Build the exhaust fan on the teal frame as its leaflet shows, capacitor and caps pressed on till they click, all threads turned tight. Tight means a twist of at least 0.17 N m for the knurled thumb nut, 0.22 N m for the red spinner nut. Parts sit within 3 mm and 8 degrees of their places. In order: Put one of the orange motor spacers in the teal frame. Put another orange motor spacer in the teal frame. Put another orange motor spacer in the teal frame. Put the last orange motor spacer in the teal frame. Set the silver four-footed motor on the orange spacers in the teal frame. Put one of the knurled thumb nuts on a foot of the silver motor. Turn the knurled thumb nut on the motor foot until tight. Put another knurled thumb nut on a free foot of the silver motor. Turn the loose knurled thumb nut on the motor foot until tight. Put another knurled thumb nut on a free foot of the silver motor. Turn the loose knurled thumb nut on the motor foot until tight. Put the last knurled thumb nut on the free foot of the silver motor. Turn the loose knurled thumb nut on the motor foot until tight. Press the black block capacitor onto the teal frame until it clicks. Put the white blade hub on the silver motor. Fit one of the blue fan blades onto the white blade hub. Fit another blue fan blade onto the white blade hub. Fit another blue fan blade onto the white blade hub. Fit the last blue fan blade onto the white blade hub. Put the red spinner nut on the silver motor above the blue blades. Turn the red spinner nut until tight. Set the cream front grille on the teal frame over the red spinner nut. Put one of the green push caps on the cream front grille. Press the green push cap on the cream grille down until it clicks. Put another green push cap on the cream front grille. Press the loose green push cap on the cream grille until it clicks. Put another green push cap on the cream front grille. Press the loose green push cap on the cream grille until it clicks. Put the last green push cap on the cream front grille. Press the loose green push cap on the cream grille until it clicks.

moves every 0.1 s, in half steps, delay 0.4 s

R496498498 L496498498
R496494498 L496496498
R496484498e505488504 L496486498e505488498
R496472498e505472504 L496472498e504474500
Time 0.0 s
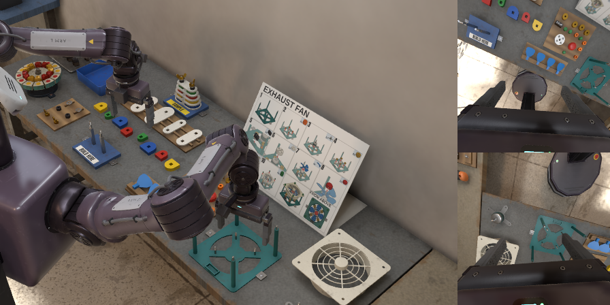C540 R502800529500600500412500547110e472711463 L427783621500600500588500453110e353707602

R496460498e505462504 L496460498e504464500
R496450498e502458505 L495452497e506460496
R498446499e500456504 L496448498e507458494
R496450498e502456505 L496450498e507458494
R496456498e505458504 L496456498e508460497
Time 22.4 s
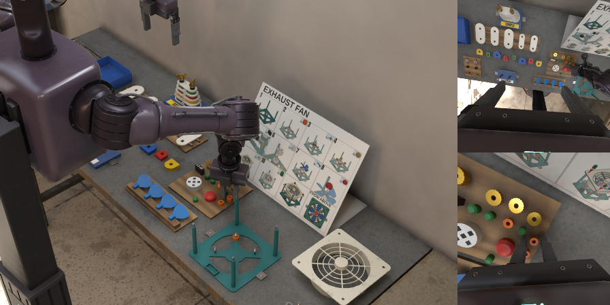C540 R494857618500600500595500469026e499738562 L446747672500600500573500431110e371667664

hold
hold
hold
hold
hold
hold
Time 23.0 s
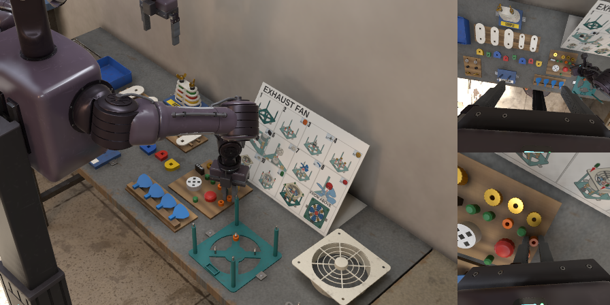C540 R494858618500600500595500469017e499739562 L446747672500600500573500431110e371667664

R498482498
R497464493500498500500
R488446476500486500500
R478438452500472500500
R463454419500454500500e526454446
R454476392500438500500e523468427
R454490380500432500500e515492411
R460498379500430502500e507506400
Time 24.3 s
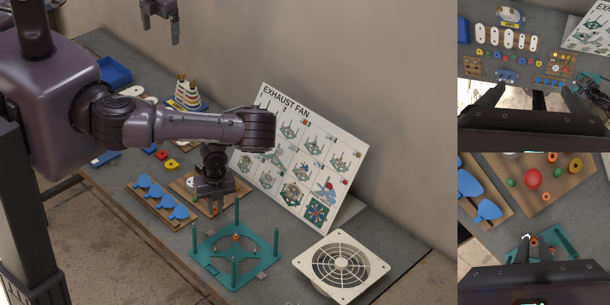C540 R483845588500600501596500529016e507727535 L446747672500600500573500431110e371667664

R500522490500494500500
R498514502
hold
hold
hold
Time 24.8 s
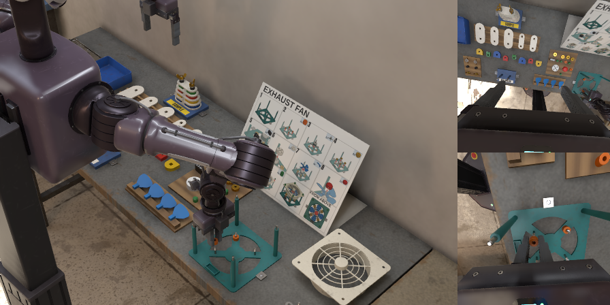C540 R484849565500600500575500566016e504729513 L446747672500600500573500431110e371667664

hold
R498500500
R498504502
R498508500
R498508500
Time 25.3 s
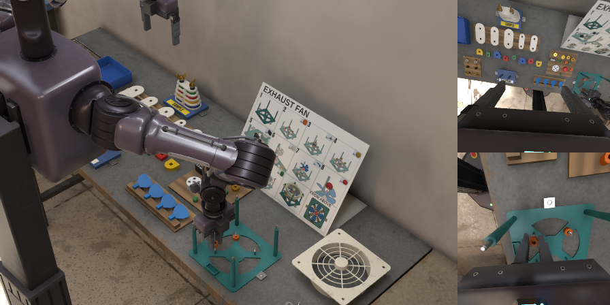C540 R484851565500600500575500566016e504730513 L446747672500600500573500431110e371667664

R496506499
R498502500e498508498
Re497510495
R498498500
R496498501
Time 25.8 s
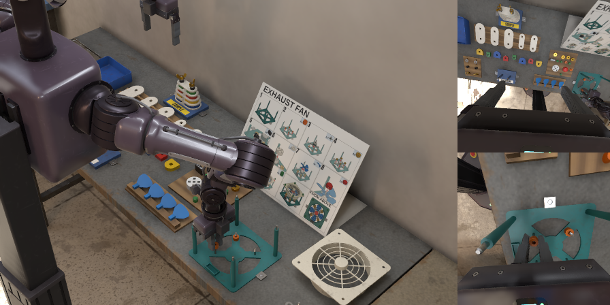C540 R484852565500600500575500566016e504730514 L446747672500600500573500431110e371667664

hold
R494500497
R497500495
R499498496
R500498498
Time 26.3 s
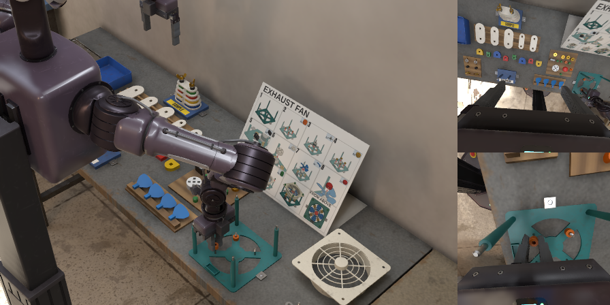C540 R484853565500600500575500566016e503732513 L446747672500600500573500431110e371668663

hold
R500500500
R498502500
R496504499
R496504499
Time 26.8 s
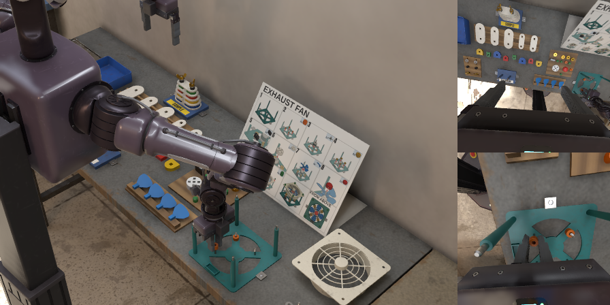C540 R484853565499600501575500566016e503732513 L446747672500600500573500431110e371668663

R498506500
R498506500
R496508499
R496508499
R498508500
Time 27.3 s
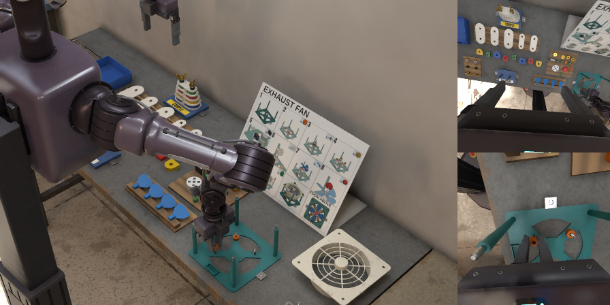C540 R484854565500600500575500566016e503732514 L446747672500600500573500431110e371668663

R498508500
R498508500
R498508500
R498508500
R498506500
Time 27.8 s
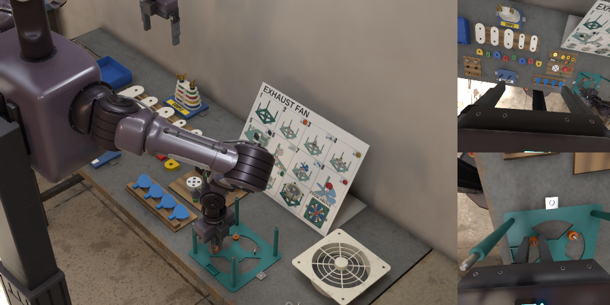C540 R484856565500600500575500566016e504734515 L446747672500600500573500431110e371668663

R498504500
R498500500500498498510
hold
R498500500500500500500
hold
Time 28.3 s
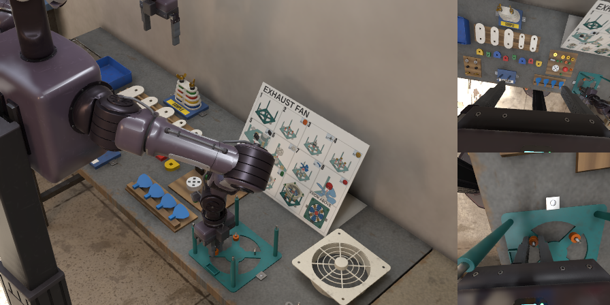C540 R484859565499600500575500566016e504735516 L446747672500600500573500431110e371668663

hold
hold
R496482501
R496464501
R495444507500502500500
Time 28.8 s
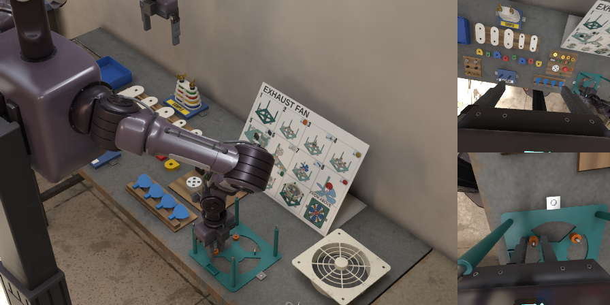C540 R484859565500600500575500566026e504735516 L446747672500600500573500431110e371668663

R491430519500506500500
R483440554500518500500
R474460589498528500500
R486480613498532500500
R503494620500536500500
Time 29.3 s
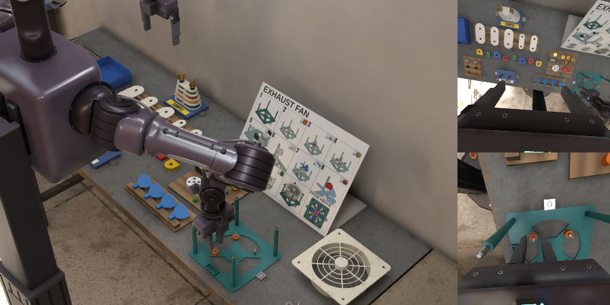C540 R483850567500600501576500566026e503732513 L446747672500600500573500431110e371668663

R518502617500538500500
R528506608500536500500
R527518590500530500500
R521530567500522498500
R512536539500512498500
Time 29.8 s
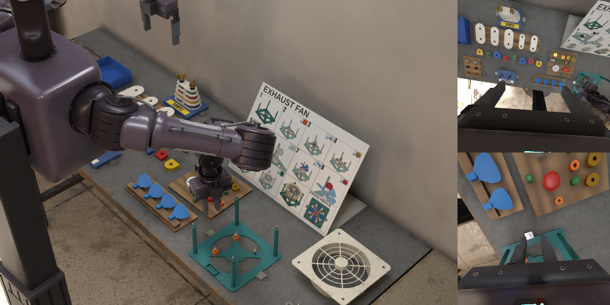C540 R482843593500600500591500542026e506734532 L446747673500600500573500431110e371668663

R504532515
R500518502
hold
R500498498
hold
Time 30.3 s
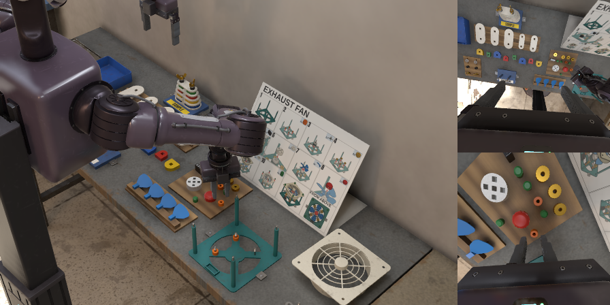C540 R487850613500600499598500521026e502740551 L446747672500600500573500431110e371668663

hold
hold
R498512500
R496524499e492510513
R496524497e492508513
R498518498e494508509
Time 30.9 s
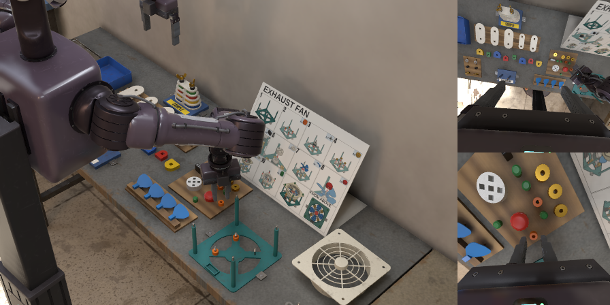C540 R488852613500600500598500522026e501742552 L446747672500600500573500431110e371668663

R498512498e495508507
R498506500502502500500e497506506
R498502500
R498500498500500500500
hold
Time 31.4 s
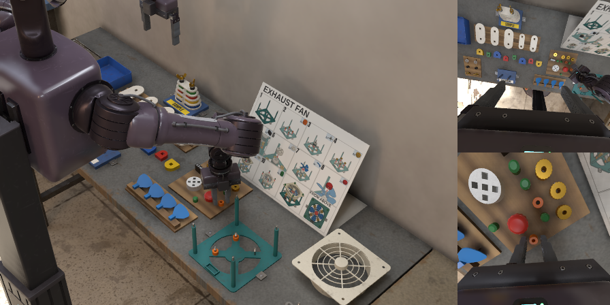C540 R488857613500600500598500522026e500744554 L446747672500600500573500431110e371667664

R498498500500500500480
hold
hold
hold
hold
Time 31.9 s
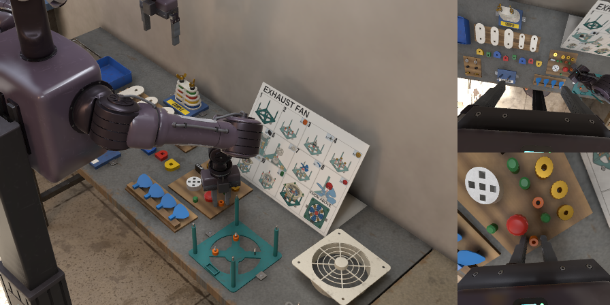C540 R488858613500600500598500521026e500744554 L446747672500600500573500431110e371668664

hold
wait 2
R498482498
R497464493500502498500
R497450469500516498500
R495448434500530500500
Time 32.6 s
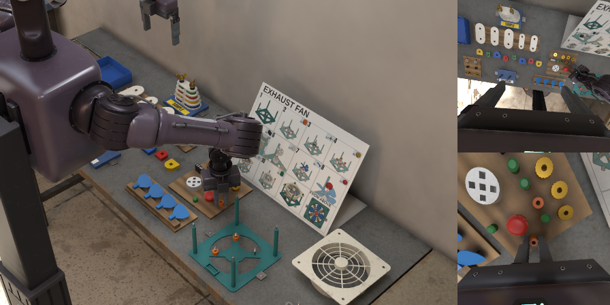C540 R487858613500600500598500521016e500744554 L446747672500600500573500431110e371668663

R497464400500546502500
R503484379500560502500
R522496374500568500500
R547500384500570500500
R572500401500568500500
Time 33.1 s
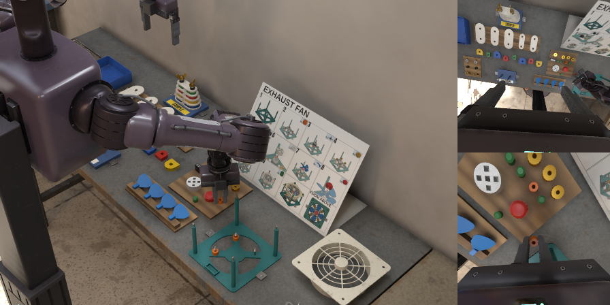C540 R487847603500600501600500505016e504739544 L446747673500600500573500431110e371668664

R587500418498564500500
R580504437498552500500
R560508456500538500500
R533514475500520500500
R512518490500508500500
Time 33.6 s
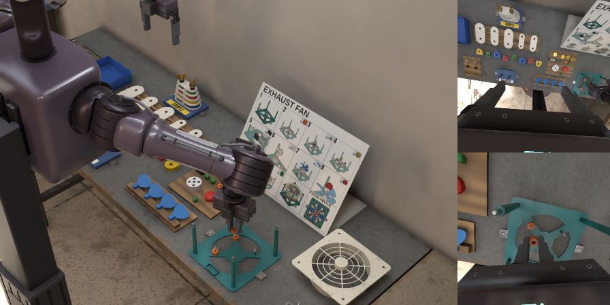C540 R500847572500600501583500444016e503734513 L446747672500600500573500431110e371668663

R498512498e504504513
Re504498511
hold
hold
R498500500
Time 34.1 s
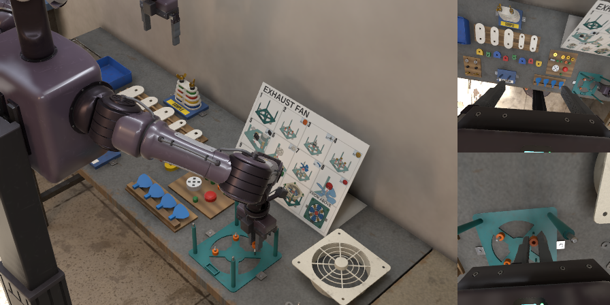C540 R512850563500600500566500425016e501733507 L446747672500600500573500431110e371668664

R498504500
R498506500
R496508499
R496506499
R498502500
hold
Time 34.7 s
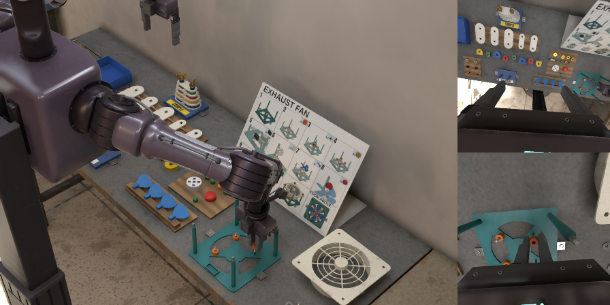C540 R512851564500600500566500425016e501733508 L446747672500600500573500431110e371667664

hold
R500498500
R498498502
R496498501
hold
R494500499
R496500497
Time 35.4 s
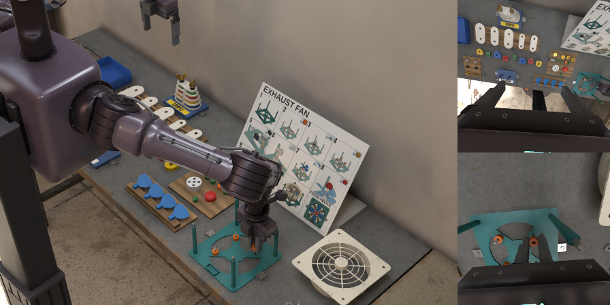C540 R512853564500600500566500425016e501733508 L446747672500600500573500431110e371667664

R499498496
R498498498
R498500500
R498502500
R498504500
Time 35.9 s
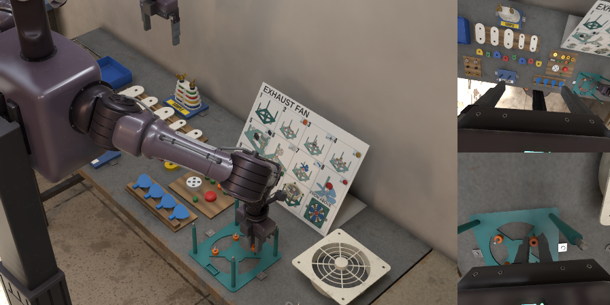C540 R512853564500600500566500425016e501733508 L446747672500600500573500431110e371667664

R498506500
R498508500
R498508500
R498508500
R498508500
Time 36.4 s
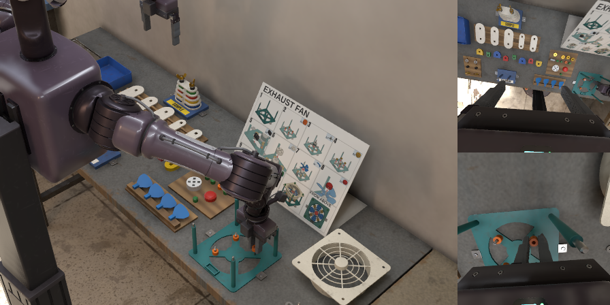C540 R512854564500600500566500425016e501734509 L446747672500600500573500431110e371667664

R496508499
R496506499
R498506500
R498508500
R498508500
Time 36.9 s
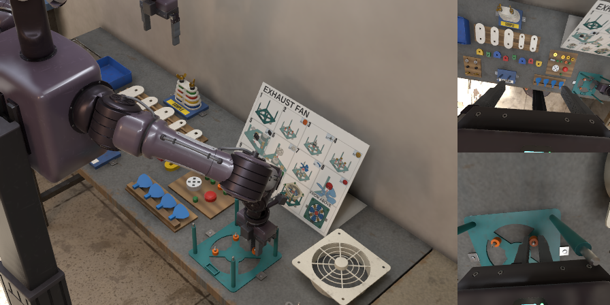C540 R512857564500600500566500425016e502735510 L446747672500600500573500431110e371667664

hold
R498500500500500500510
hold
hold
hold
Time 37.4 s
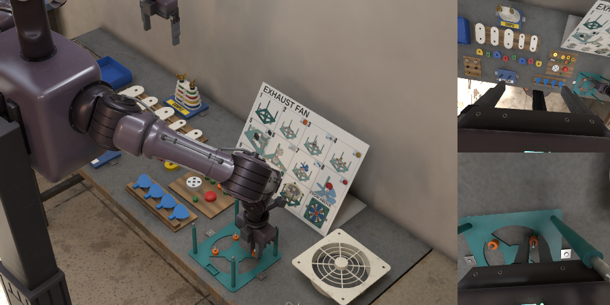C540 R512859564500600500566500425016e502736511 L446747672500600500573500431110e371667664

hold
hold
hold
hold
hold
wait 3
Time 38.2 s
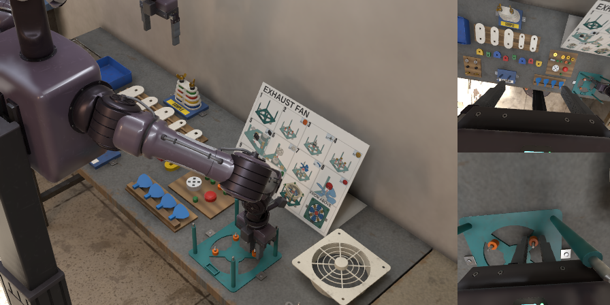C540 R512859564500600500566500425026e502736511 L446747672500600500573500431110e371667664

hold
R496482499
R498466502500500498503
R499444506500498498500
R497432518500496500500
R500448557500486500500
R501472598500474500500
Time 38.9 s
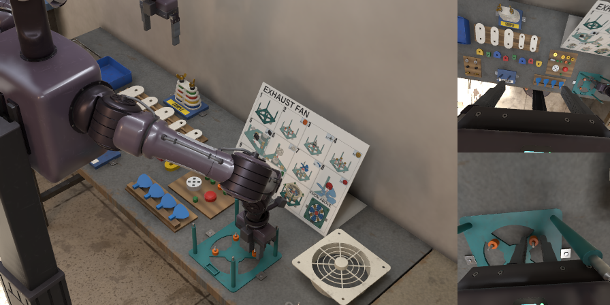C540 R512858564500600500566500425026e502736510 L446747672500600500573500431110e371667664

R499488620498468500500
R497496621498468500500e516516618
R484498617500468500500
R468496612500466500500
R448498603500466500500
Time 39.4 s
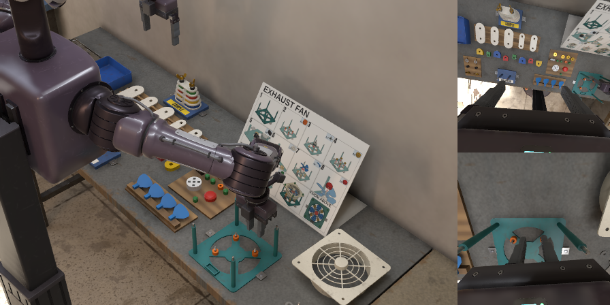C540 R512845576500600501574500433029e503733515 L446747672500600500573500431110e371667664

R436496599500468498500
R427498593500468498500
R422500588500468500500
R431512571500474500500
R446522554502480500500
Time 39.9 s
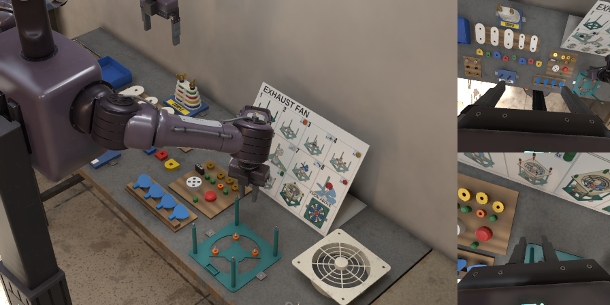C540 R506845608499600500592500460029e504737544 L446747672500600500573500431110e371667664

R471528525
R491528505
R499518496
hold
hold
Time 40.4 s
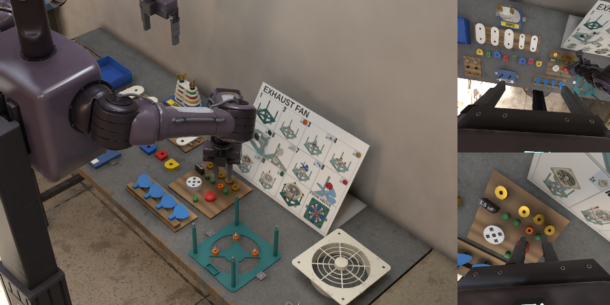C540 R488848630500600500599500485029e496742565 L446747673500600500573500431110e371667664

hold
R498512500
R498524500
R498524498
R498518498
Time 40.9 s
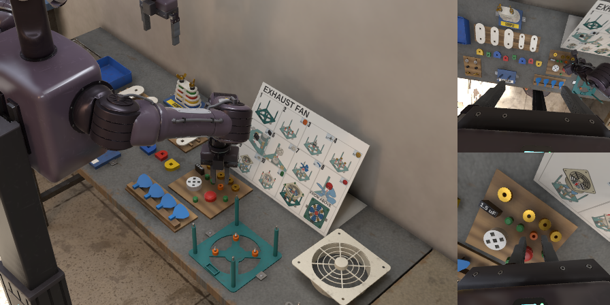C540 R487852630500600500599500486029e495744567 L446747672500600500573500431110e371667664

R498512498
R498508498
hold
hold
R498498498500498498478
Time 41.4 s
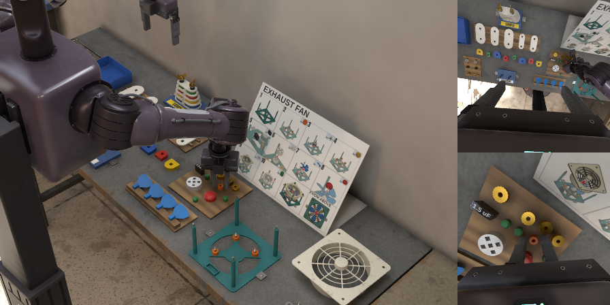C540 R487857631500600500599500486029e493746568 L446747672500600500573500431110e371667664

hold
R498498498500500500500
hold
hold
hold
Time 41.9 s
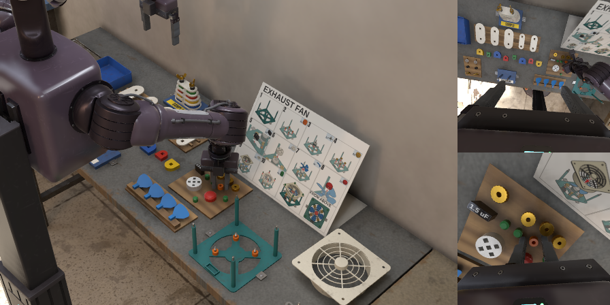C540 R487858631500600500599500487029e492747569 L446747672500600500573500431110e371667664

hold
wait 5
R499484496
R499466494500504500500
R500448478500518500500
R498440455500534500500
